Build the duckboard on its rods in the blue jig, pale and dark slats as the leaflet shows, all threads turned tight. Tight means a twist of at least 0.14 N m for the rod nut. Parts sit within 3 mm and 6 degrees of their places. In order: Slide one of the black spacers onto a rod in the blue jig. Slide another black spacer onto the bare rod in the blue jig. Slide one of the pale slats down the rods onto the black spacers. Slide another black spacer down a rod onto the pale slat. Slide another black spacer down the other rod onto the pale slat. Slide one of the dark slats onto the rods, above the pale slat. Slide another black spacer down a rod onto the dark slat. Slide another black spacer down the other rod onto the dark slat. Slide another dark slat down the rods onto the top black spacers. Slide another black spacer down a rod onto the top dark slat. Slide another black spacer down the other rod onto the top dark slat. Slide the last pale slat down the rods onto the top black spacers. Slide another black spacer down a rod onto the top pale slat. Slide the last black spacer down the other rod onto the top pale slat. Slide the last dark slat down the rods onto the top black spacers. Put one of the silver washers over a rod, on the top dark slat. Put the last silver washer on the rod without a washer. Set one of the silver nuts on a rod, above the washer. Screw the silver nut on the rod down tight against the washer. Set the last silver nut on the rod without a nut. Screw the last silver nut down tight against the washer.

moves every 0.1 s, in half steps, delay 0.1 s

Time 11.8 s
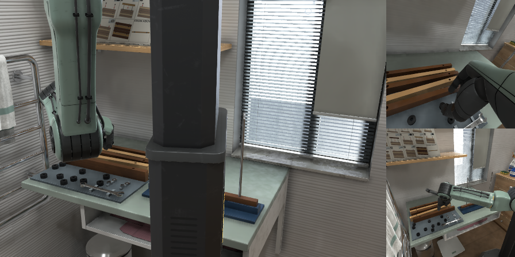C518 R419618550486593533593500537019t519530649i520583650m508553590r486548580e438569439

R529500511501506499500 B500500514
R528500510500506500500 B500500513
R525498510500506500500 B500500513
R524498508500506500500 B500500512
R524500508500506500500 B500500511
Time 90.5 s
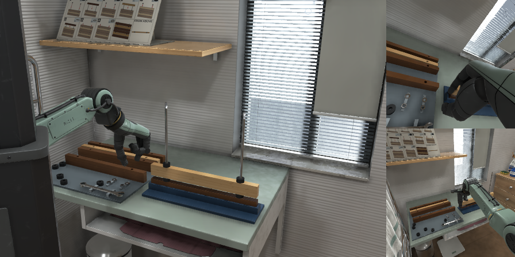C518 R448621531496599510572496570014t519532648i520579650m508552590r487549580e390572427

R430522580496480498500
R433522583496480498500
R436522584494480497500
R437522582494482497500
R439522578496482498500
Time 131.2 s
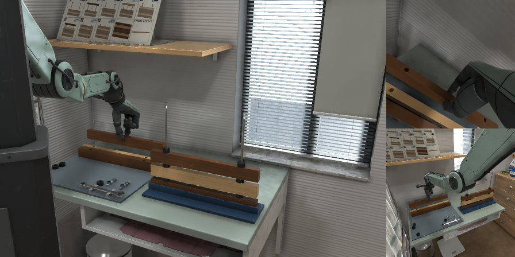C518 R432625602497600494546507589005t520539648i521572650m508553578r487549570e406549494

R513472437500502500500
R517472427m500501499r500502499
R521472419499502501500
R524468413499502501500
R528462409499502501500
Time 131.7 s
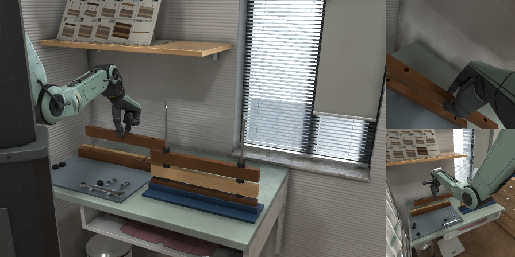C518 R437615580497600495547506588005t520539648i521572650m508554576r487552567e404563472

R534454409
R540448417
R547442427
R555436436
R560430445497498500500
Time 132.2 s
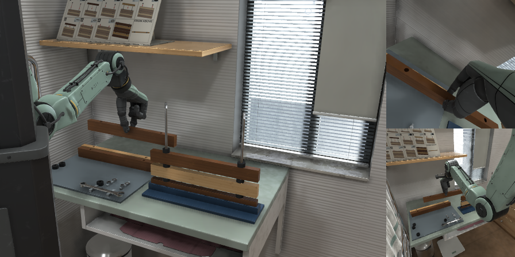C518 R448600558497600495547506588005t520539648i521572650m508554576r487552567e405568458

R563426456497496500500
R567424463497496500500
R568422468497496500500
R569420469497494500500
R569420469
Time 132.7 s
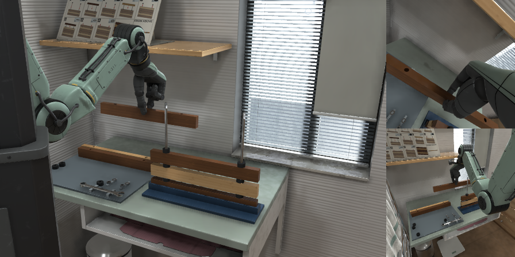C518 R464581548497600495544506590005t520539648i521572650m508554576r487552567e412566460

R569422469499496501500
R569420469500494500500
R571424468
R571432465499498501500
R574450459
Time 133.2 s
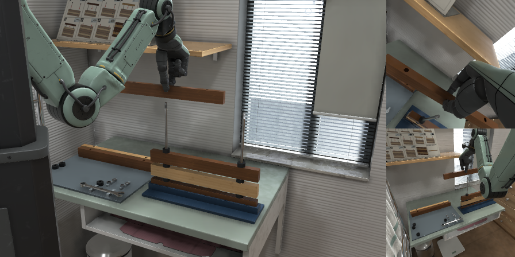C518 R483560539497600495540506591005t520539648i521572650m508554576r487552567e428559467

R577474454499502499500
R577500448499506499500
R575522445500508500500
R564528452500508500500
R550524463499506499500
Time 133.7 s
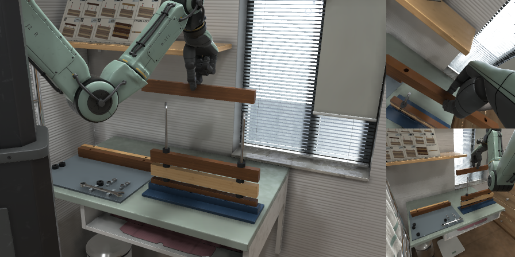C518 R505560523496600494544507589005t519539648i521572650m508554576r487552567e442554462

R531514477500504497500
R510504491
hold
hold
hold
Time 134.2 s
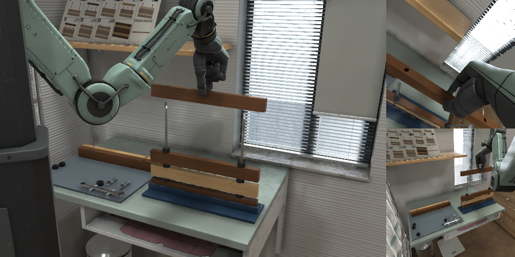C518 R509561520497600494546507589005t519539648i521572650m508554576r487552567e442554460

R496500493501500499500
R489500485506500497500
R488500484507500496500
R491500487506500497500
R495504491
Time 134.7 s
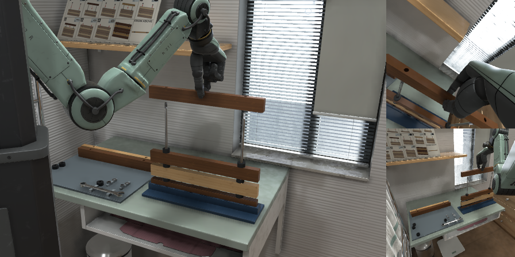C518 R507562518499600498546502589005t519539648i521572650m508554576r487552567e439557457

R499508499
R501510501
R500512500
R499512499
R499510499
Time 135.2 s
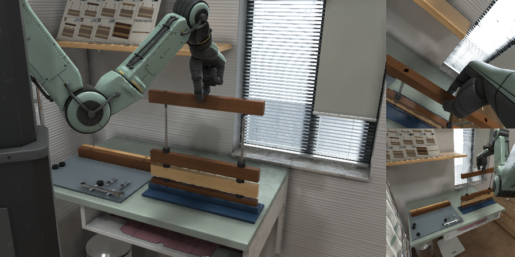C518 R507565518499600499546502589005t519539648i521572650m508554576r487552567e438558456

hold
hold
hold
R499520501500502497500
R497548500
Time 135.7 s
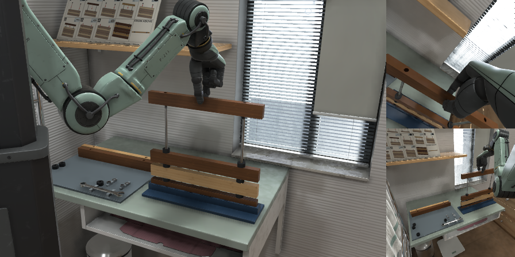C518 R507566518499600499546501589005t519539648i521572650m508554576r487552567e437559456

R497576500
R500596500
R500606500
R499602499
R499582499
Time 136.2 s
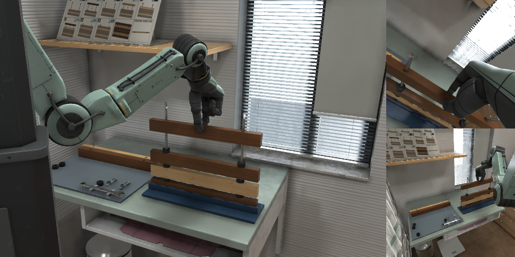C518 R507593518500600498547502589005t519539648i521572650m508554576r487552567e427564450

R497560500t502513496i502486496
R497532500t501504499i501495499
R499514499t500499500i500500499
Ri500500499
Rt500499500i500501500
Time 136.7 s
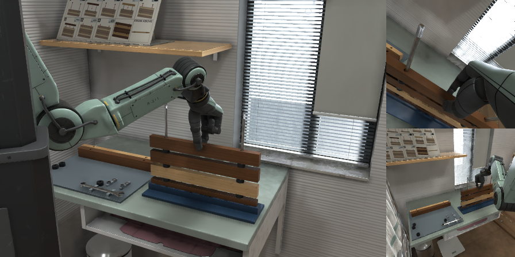C518 R507602518500600499547501588007t519537648i521573650m508554576r487552567e424566449

Ri500501500
Rt500497500i499503500
Rt501493500i499508500m500499503r500498503
Rt501492500i499508500m500499504r500497507
Rt500495500m500499509r500497508
Rt500499500m500500505r500499507
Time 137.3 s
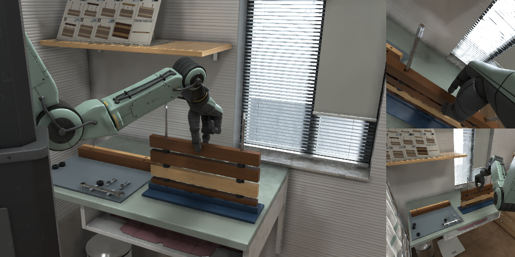C518 R507602518500600499547501588019t520529648i520582650m508553581r487549574e424566449

R500490500r500500505
R497466500m500500503
R490448498r500500502
R471454492501502501500
R447472484503502506500m500500503
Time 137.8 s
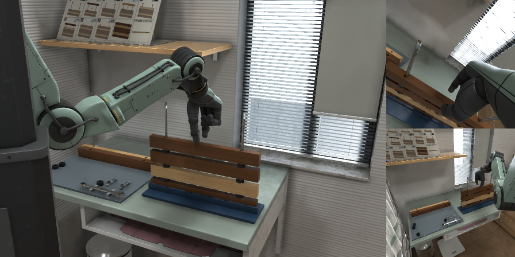C518 R504593517500600499547501588019t520529648i520583650m508553586r487549579e424566449

R422488477504502507500
R403496475505502509500m500500503
R396502479504500510500
R396510487504500510500
R395520501504502510500
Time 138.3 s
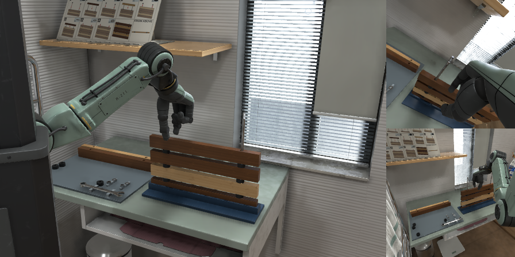C518 R478592512494600504549500587019t520529648i520583650m508552589r487549579e406571439

R399528517502502509500
R402534530503500506500
R409538537503500506500
R412542543503500506500
R414544546504500504500
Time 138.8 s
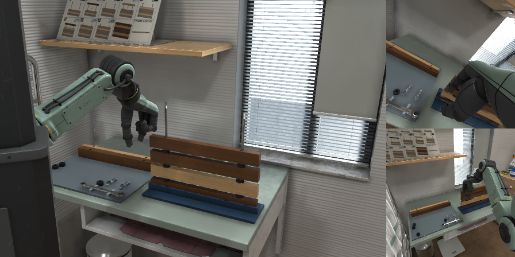C518 R454600519489599506550501587019t520529648i520583650m508552590r487549579e393572431

R414544546504502504500
R413544544504502504500
R413542544504500504500
R413542544504500504500
R413544542504502507500
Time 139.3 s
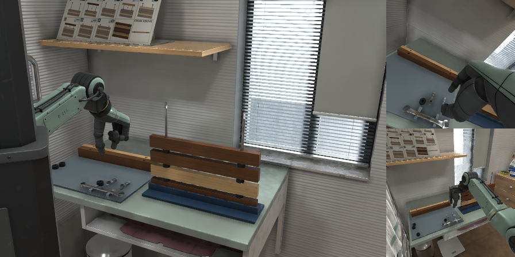C518 R430612532486599508550500586019t520530648i520583650m508552590r487549579e388572424

R412544540504502507500
R411542539505500506500
R408540536507500507500
R408540533507502510500
R408540533507502510500
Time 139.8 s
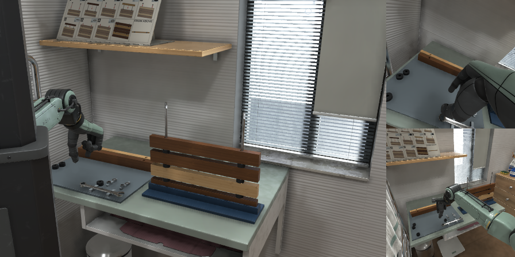C518 R402625544479597512552500586019t520530648i520583650m508552590r487549579e391572423

R408540530507502510500
R407540529507502510500
R408540527507502510500
R415536523507502510500
R434528517504502507500
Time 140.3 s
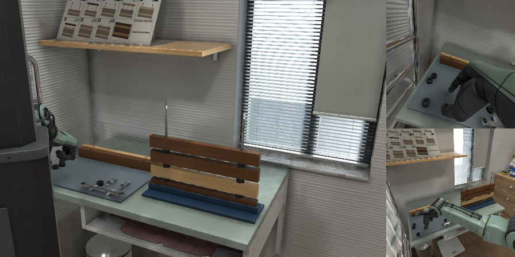C518 R379635551473595517553500585019t520530648i520583650m508552590r487549579e392572428

R457518512503502506500
R480508508
hold
hold
hold
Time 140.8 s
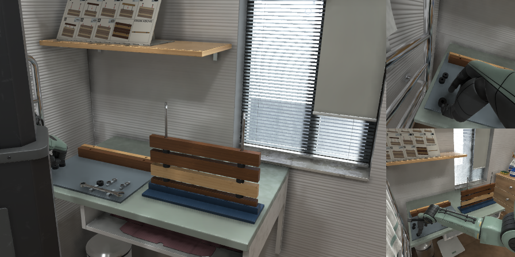C518 R371638554470593519554500584019t520530648i520583650m508552590r487549579e392572432

hold
R491514505
R484528509
R487528509
R494520505t500501500i500497500
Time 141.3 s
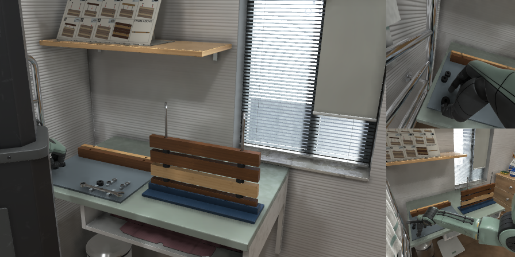C518 R369642555470593519554500584019t520530648i520583650m508552590r487549579e392572433

R499516501t500505500i501494500
R500514500t500508500
Rt500510500i501494500
R500502500t499504500i500494500
Rt500499500i500498500
